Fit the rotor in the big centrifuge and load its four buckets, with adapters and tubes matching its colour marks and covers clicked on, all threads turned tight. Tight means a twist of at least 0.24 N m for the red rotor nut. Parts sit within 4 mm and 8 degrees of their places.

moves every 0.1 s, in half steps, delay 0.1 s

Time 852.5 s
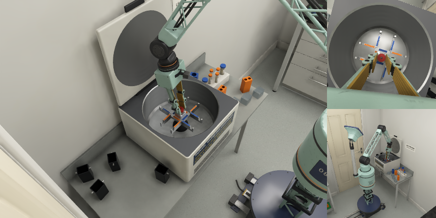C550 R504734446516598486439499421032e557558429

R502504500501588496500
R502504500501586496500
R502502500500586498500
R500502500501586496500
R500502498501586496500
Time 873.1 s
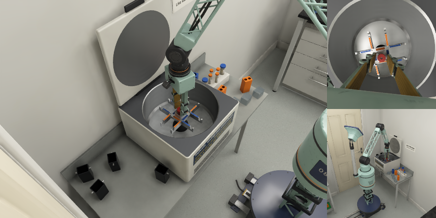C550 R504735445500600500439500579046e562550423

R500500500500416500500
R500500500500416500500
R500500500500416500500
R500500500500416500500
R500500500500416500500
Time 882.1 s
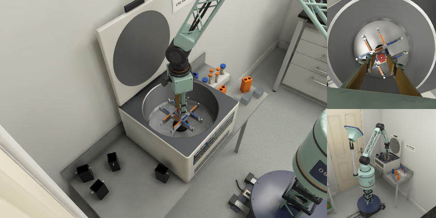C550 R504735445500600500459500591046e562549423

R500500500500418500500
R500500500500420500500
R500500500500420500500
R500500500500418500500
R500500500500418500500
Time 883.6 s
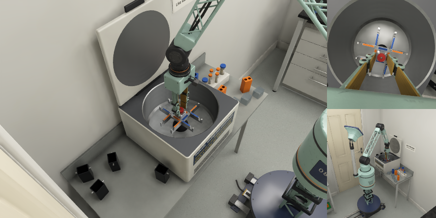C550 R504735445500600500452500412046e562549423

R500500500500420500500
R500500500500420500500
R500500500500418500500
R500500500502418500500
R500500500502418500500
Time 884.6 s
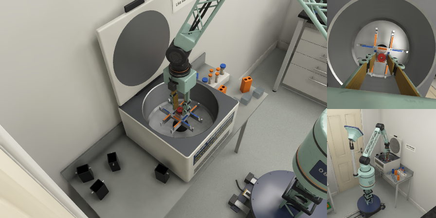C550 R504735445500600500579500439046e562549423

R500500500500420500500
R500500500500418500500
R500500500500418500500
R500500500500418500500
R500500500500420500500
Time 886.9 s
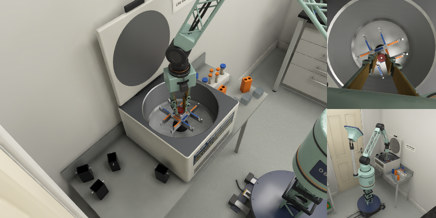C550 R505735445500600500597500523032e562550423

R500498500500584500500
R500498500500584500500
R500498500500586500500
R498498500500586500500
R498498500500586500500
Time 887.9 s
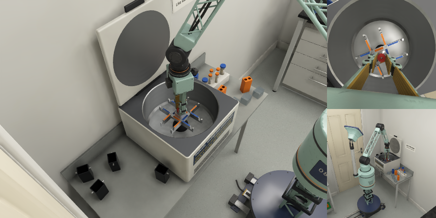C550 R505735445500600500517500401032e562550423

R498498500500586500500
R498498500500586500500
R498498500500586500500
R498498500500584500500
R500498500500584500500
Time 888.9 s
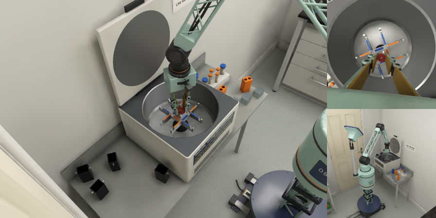C550 R505735445500600500402500482032e562550423

R500498500500584500500
R500498500500584500500
R500498500500586500500
R500498500500586500500
R500498500500586500500
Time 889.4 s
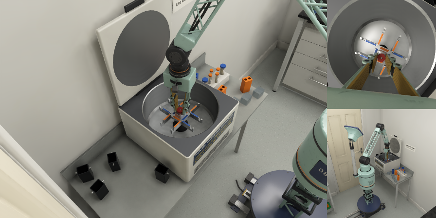C550 R505735445500600500413500550032e562550423

R500498500500586500500
R500498500500586500500
R500498500500582500500
R500498500500552500500
R500498500500520500500
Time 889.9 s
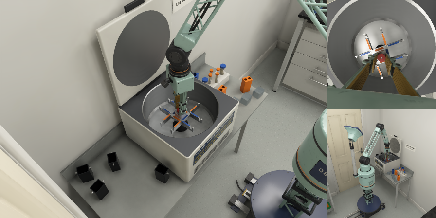C550 R504735445500600500470500595032e562550423

hold
hold
R500498500500526500500
R500498500500544500500
R500498500500536500500
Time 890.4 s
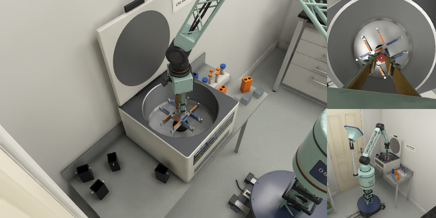C550 R504735445500600500481500598032e562550423

hold
R500498500500506500500
hold
R500498500500504500517
hold
hold
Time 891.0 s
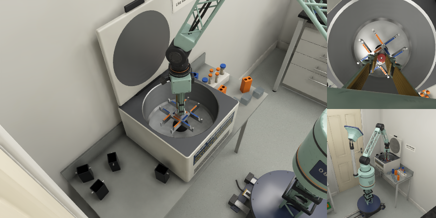C550 R504735445500600500491500600033e562550423

hold
hold
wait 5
R500502500
hold
hold
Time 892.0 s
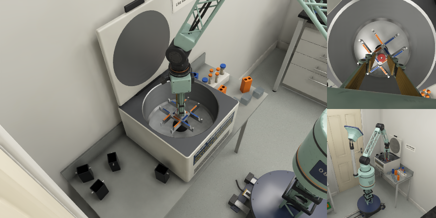C550 R504735445500600500492500600050e562550423

hold
R495474497
R486450489500498500500
R463442467500494500500
R435456446500488500500
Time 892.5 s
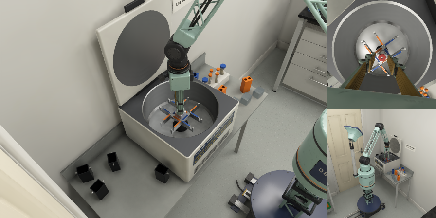C550 R501727443499600500490500600050e565546419

R415470431500480498500
R412476428500474498512
R410484428500470500500
R411488426498468501500
R413492426498468501500
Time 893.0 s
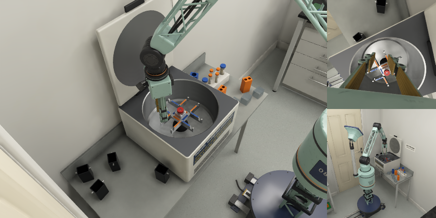C550 R479721424501600501468500595062e556550406

R411496424497466503500
R411504424499466504500
R413510424499466504500
R411518426497468503500
R413524426497468503500
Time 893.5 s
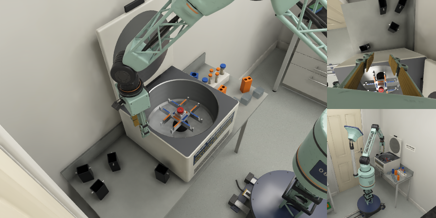C550 R458721407501600501444500583062e547558397

R414532429497468503500
R416536429499468504500
R414542431499470504500
R415546433499474504500
R417552433499484506500
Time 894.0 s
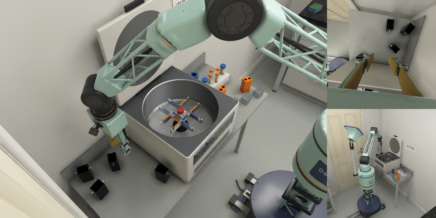C550 R434730387502600501422501563062e530580384

R418554436499494506500
R418558436
R420562440
R427566444
R436564450
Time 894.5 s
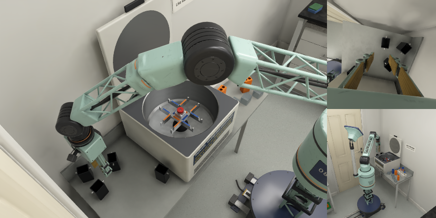C550 R415743372502600501420501560062e519601376

R454558467
R472548481
R485528492
hold
hold
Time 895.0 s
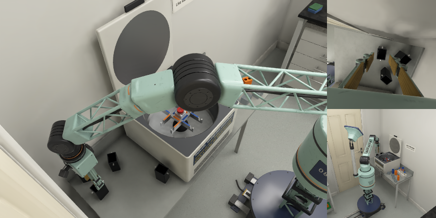C550 R407755365501600501420500560062e513621371

hold
R500522500
R502540500
R500554500
R500550500
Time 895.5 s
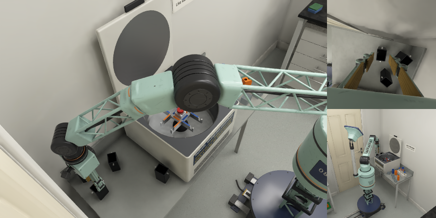C550 R407760365500600500420500560062e513622371

R500550500
R500546500
R500538500
R500528500
R498514500
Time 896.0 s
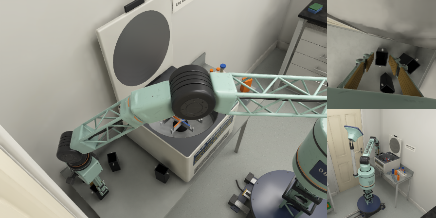C550 R407771365500600500420500560062e511630371

R500506500
R500502500500502500500
R500500500500502500460
R500500500500500500460
R500500500500500500460
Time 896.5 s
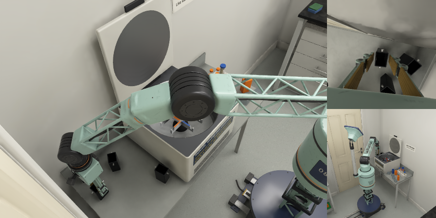C550 R407773365500600500421500561062e510632371

R500500500500500500460
R500500500500500500460
R500500500500500500490
R500500500500500500490
R500500500500500500490
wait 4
R503480503
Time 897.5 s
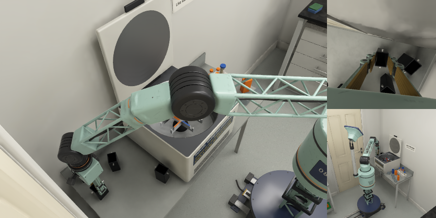C550 R407772365500600500421500561043e510632371

R508456508
R522428521
R535418537
R546414548
R551412553499502496500
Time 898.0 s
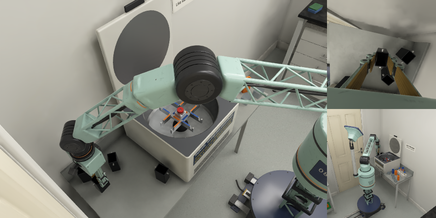C550 R412758371498600500421498561043e514617374

R553414555
R553416555499504496500
R552418557
R554418560501502496500
R554418560501502494500
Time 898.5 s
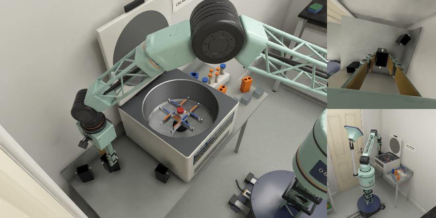C550 R427735387498600499422499563043e527585385

R555420562501504494500
R554424566
R556426569501502496500
R555428570501504496500
R557432573
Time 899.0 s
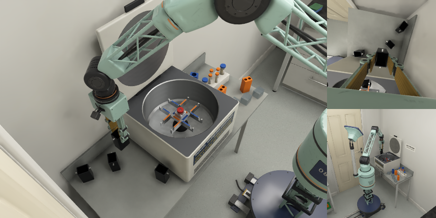C550 R440717402498600500424499565043e538569392

R560442578501502496500
R563450582501502496500
R564460585501502496500
R566470587501502496500
R567488590501502496500
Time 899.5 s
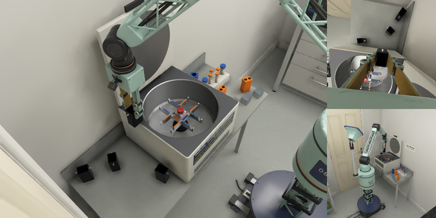C550 R458703424499600499425499566043e554552405

R569500590
R567514590
R568522588
R566534585
R565544581
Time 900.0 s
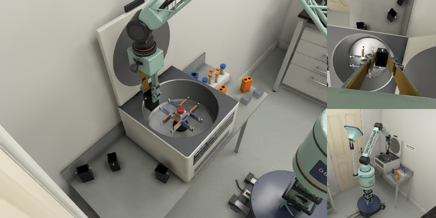C550 R475707447499600499426500567043e562548418

R559550571
R551554561
R535550543
R521540525
R508522510
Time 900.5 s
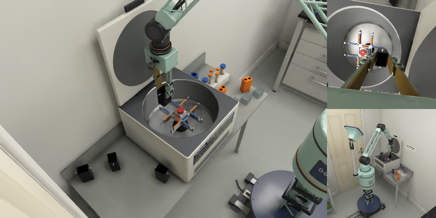C550 R486719461499600499426500567043e563550428

hold
hold
hold
R500506500
R500510500
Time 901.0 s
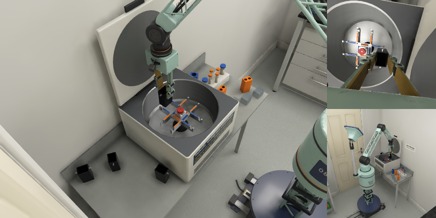C550 R487721461500600500426500567043e562552428

R498518500
R500520500
R500530500
R500536500
R500550500
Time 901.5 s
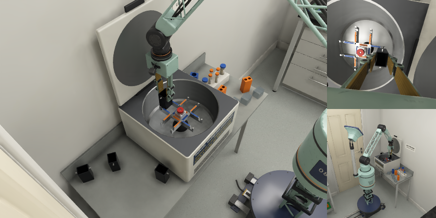C550 R487727461500600500426500567043e559555430

R500562500
R500568500
R500564500
R500550500
R500534500
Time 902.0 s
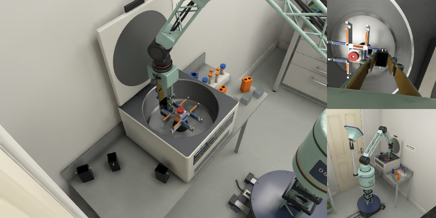C550 R487744461501600500426501567043e552564433

R500516500
hold
hold
R500504500500500500514
hold
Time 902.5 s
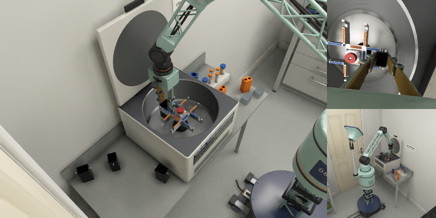C550 R487746461500600500426500567043e550566433

hold
hold
hold
hold
R500474500
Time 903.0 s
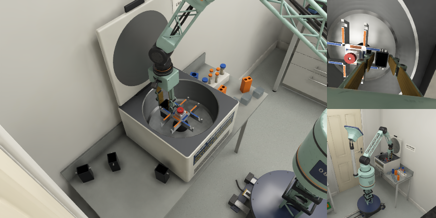C550 R487747461500600500426500567057e550567434

R499444498
R494414492500494500500
R486408482500488500500
R466416461500482498500
R448432441500476498505
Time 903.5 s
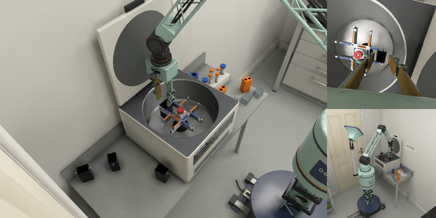C550 R484727458499600500421499561057e557556427

R430452428500472498500
R425464425499472498500
R424474423498472500500
R422484420498470500500
R422492422500468502500
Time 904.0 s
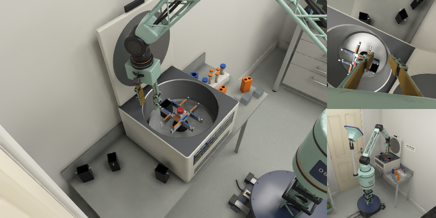C550 R465718438501600500408501539062e551557414

R417500423500468502500
R417512423498470501500
R417522425498470501500
R419536432499470504500
R422546437499470504500
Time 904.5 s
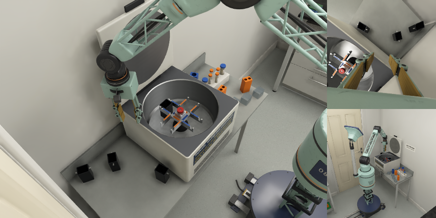C550 R446720421502600501401502515062e541567404

R425560441497470503500
R428570446497470503500
R433578452499472506500
R440584457499472506500
R447588465499474506500
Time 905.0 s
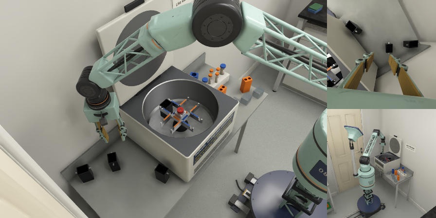C550 R427736406502600501401502488062e527587396

R455584473499478504500
R469570483499486504500
R483554492499492506500
R494528499
hold
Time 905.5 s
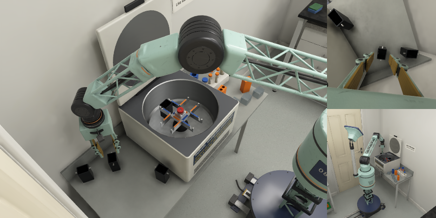C550 R419754401501600500404501474062e518607393

R500500500
hold
R500506500
R502520500500502500500
R502540500
